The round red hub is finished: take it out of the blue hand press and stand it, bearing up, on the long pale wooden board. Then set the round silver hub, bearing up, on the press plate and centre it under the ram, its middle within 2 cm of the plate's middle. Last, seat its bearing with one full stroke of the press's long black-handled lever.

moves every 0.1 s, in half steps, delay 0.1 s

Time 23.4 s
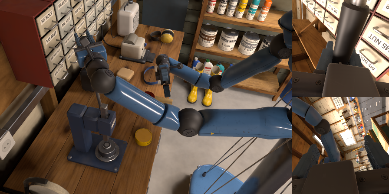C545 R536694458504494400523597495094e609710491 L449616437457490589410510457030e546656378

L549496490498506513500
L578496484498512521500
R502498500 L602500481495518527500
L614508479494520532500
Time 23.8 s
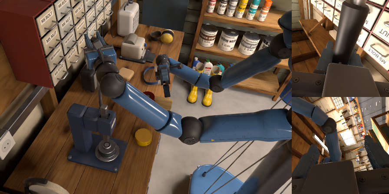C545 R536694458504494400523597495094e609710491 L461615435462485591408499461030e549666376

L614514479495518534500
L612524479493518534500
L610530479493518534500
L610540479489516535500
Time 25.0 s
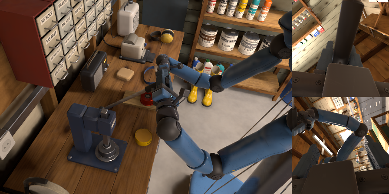C545 R536694458504494400523597495094e608710491 L526644422497489599431428490031e580708366

R495498456 L561592488483504538500
R493498426 L555596489483502538500
R497496405 L547598490483500538500
R501494394 L539598492485498538500
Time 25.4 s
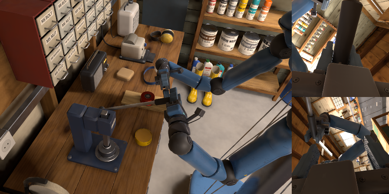C545 R535693445504494400523597495094e609711487 L539664419500498600453412498030e596718366

R504492391 L531594494487498535500
R508492392 L522574496490498529500
R509492394 L512550498492498520500
R509492396 L504524499
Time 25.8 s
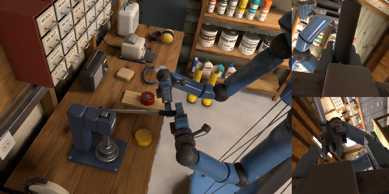C545 R536691418504494400523597495094e612714475 L546683417498504600475403503030e614724366

R509492402 L500508500
R505494425
R502498453 L500502500496498503540
R501500477 L502510500496498503540
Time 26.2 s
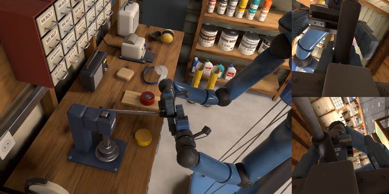C545 R538690401504494400523597495094e612714469 L546684417497505600477403504030e614724367

R501504494 L504518499498500500540
R502508502 L504524499498500500540
R502510502 L506528499498500500540
R502516500501500504500 L506532499500500502540
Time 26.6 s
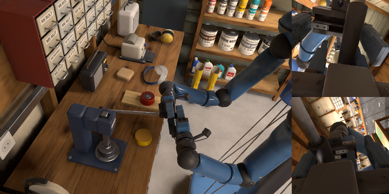C545 R538692400504494400523597495094e613714468 L546688417497505600478403505055e616724367

R504522499501500506500 L506536499501500504531
R504526499502500508500 L506536499501500506500
R504530499502500510500 L506534499502500508500
R502526500502500508500 L504528499502500508500
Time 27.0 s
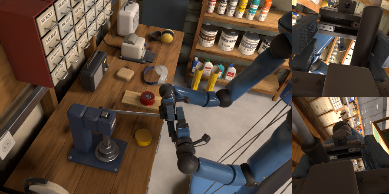C545 R539697400504495400517599496094e614715468 L548696417496504600483402503094e622725367

R502526500503500505500 L504524499499500506500
R502524500
L504518499
hold
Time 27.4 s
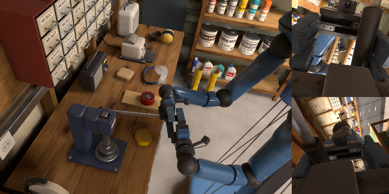C545 R539698400504496400514599496094e614715468 L548696417496504600485401504094e623725367

R504520499 L504518499
hold
R504522499
R504528499501500504500 L504524499501500504500
R504538499504500507500 L504534499504500507500
R504552499504500509500 L504546499504500509500
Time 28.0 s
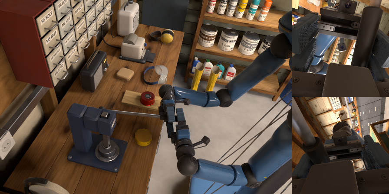C545 R539698400504496400513599496094e614715468 L548697417496504600486401503094e623725367

R504564499504500511500 L504560499502500512500
R502568500504500511500 L504564499502500512500
R502564500504500511500 L502560500502500512500
R500562500504500509500 L502558500502500512500
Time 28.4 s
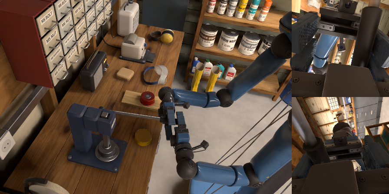C545 R539703400504497400505600498094e614715468 L548703417496502600493400501094e625726368

R500562500506500509500 L500558500502500512500
R500564500506500509500 L500560500502502512500
R498564500504500509500 L498560500502502512500
R496564501504500509500 L498560500502500512500
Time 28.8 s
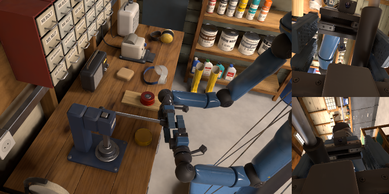C545 R538709400504499400498600499094e614715469 L548708417496500600500400500094e626726368

R496564501504500509500 L496560501502500512500
R494564501506500509500 L496560501502500512500
R494566501506500509500 L496562501504500509500
R492566502504500509500 L494562501504500509500
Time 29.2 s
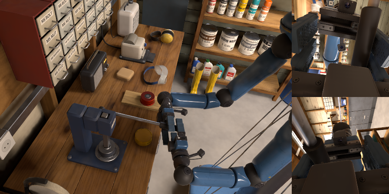C545 R538714400504501400491600501094e614715469 L547714417496498600507400499094e627726368

R492566502504500509500 L492562502502500512500
R490566502506500509500 L492562502502500512500
R490566502506500509500 L490564502502500512500
R488566502504500511500 L488564502502500512500
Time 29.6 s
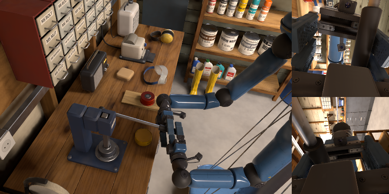C545 R537719400503503400485599502094e613714469 L546719417496497600513401497094e627726368

R486566503504500509500 L488562502502500512500
R488562502506500507500 L488558502502500510500
R488556502505500505500 L490554502502500508500
R490550502
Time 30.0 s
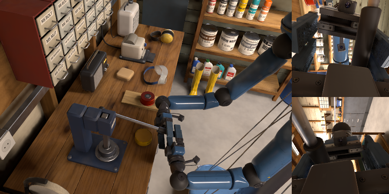C545 R536723401503504400479598503094e611713468 L545724417496495600519402496094e625726368

R490546502 L492542502
hold
hold
L492540502
R490546502 L490540502
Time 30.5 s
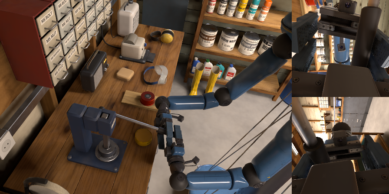C545 R536724401503504400478597504094e611713468 L545725417496495600519402496094e625726368

R488548502504500501500 L488542502
L488542502503500504500
R488548500
hold
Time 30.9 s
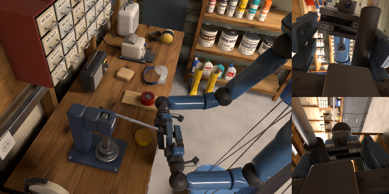C545 R536724401503505400477597504094e610713468 L545725417496494600520402495094e624726368

hold
R494528499501500494500 L494524499499500496500
R500506498500500488500 L498506498498500490460
R504482497499500484500 L502486500498500490460
R506460501497500484500 L504466499498500490460
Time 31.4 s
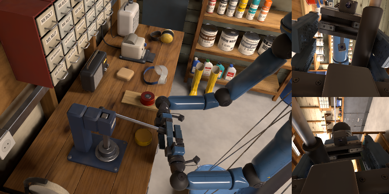C545 R537723401504504400482598503094e612714469 L546724417496496600515401497094e626726368

R506462519 L502466500500500492460
R503484544500500498500 L502474500502500498460
R496496572 L504478501502500500460
R495500593 L504480501502502498460
